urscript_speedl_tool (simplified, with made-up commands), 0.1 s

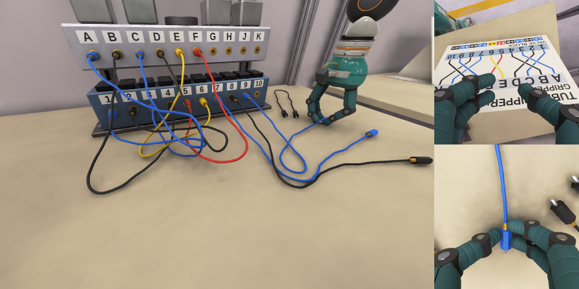R 283 184 379, 2 100 2, -50 0 87, 7, tips 0 -14 144, 12 9 145, -12 11 145. L -480 -163 -97, -1 100 -2, -100 -1 -4, 27, tips 0 22 146, 12 -21 147, -12 -21 147. Base. Head -20 35. Camera 199, 0 58 81, 100 0 0

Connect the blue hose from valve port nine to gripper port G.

right: speedl(in_tool([0.000, 0.002, -0.043, 0.00, 0.00, 0.00]), a=5)
right: rq_move(255)
right: set_thumb([0.000, 0.000, 0.000])
right: set_index([0.000, 0.000, 0.000])
right: set_middle([0.000, 0.000, 0.000])
left: speedl(in_tool([0.000, 0.000, 0.000, 0.00, 0.00, 0.00]), a=5)
left: rq_move(201)
left: set_thumb([0.000, 0.000, 0.000])
left: set_index([0.000, 0.000, 0.000])
left: set_middle([0.000, 0.000, 0.000])
set_base([0.000, 0.000, 0.00])
set_head([0.00, 0.00])
